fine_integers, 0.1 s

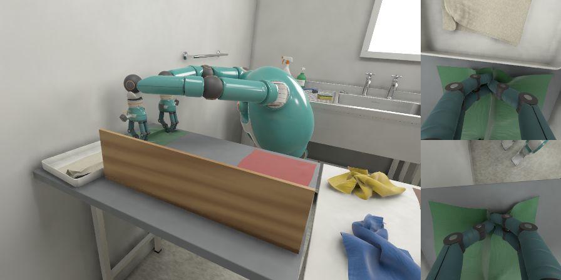R 564 156 14, -4 2 -100, -79 62 5, 0, tips 0 -4 141, 12 7 144, -12 8 144. L 687 290 14, -3 3 -100, 78 -62 -5, 0, tips 0 4 142, 12 -6 144, -12 -6 144. Base. Camera 576 1266 425, -18 -91 -38, -98 17 5
56434,15627,1436,13620,-28007,-600,0,0,-354,14059,1152,715,14415,-1151,751,14392,68661,29047,1450,-27922,-13447,285,0,0,413,14150,1152,-625,14420,-1151,-642,14423,0,0,0

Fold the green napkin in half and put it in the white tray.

56494,15535,1046,13588,-27996,-547,0,0,1146,13259,1152,-785,13715,-1152,-742,13797,68703,29032,1269,-27925,-13442,311,0,0,-1195,13220,1152,833,13709,-1152,816,13713,4,1,0
